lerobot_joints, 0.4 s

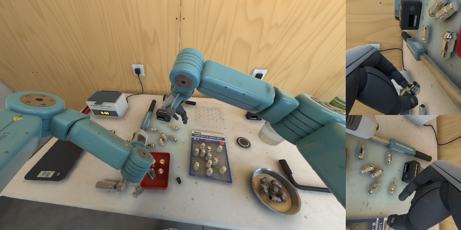R joints 97 9 -73 96 63 -97 26, 506 14 218, 1 -38 -93, 65 71 -28, 17, tips 15 24 124, 15 69 125, 6 44 74. L joints 98 30 -121 131 21 -115 82, 466 221 93, 25 68 -69, -97 19 -16, 6, tips 15 -31 124, 16 -60 125, 7 -45 63. Torso joints 215. Base. Head 6 43. Camera 190 9 533, 73 8 -68, 11 -99 0
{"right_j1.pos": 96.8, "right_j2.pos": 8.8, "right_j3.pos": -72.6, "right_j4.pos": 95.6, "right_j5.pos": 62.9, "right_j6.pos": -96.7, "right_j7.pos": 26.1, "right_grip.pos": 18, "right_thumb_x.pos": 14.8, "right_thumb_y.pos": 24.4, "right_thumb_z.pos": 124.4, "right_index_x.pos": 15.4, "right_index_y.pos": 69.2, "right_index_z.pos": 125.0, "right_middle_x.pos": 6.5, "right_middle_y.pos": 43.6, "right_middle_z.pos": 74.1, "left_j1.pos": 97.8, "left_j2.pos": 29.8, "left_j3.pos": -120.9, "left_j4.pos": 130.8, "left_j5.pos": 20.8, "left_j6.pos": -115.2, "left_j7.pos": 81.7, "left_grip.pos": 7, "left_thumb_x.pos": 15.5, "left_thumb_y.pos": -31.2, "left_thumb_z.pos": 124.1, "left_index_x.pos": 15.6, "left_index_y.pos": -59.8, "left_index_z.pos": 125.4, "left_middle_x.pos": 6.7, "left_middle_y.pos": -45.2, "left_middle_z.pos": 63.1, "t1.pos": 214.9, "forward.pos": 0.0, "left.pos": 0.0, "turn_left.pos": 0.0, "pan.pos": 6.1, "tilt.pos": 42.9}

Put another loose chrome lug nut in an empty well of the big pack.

{"right_j1.pos": 96.7, "right_j2.pos": 8.9, "right_j3.pos": -72.6, "right_j4.pos": 95.7, "right_j5.pos": 62.9, "right_j6.pos": -96.6, "right_j7.pos": 26.1, "right_grip.pos": 18, "right_thumb_x.pos": 15.0, "right_thumb_y.pos": 23.9, "right_thumb_z.pos": 124.4, "right_index_x.pos": 15.3, "right_index_y.pos": 69.4, "right_index_z.pos": 125.0, "right_middle_x.pos": 6.5, "right_middle_y.pos": 43.7, "right_middle_z.pos": 73.5, "left_j1.pos": 110.4, "left_j2.pos": 4.4, "left_j3.pos": -135.4, "left_j4.pos": 126.3, "left_j5.pos": 32.7, "left_j6.pos": -115.1, "left_j7.pos": 90.4, "left_grip.pos": 0, "left_thumb_x.pos": 17.4, "left_thumb_y.pos": -48.1, "left_thumb_z.pos": 119.0, "left_index_x.pos": 18.6, "left_index_y.pos": -43.8, "left_index_z.pos": 119.3, "left_middle_x.pos": 6.6, "left_middle_y.pos": -45.3, "left_middle_z.pos": 63.1, "t1.pos": 215.0, "forward.pos": -0.1, "left.pos": -0.2, "turn_left.pos": 0.0, "pan.pos": 6.1, "tilt.pos": 42.9}
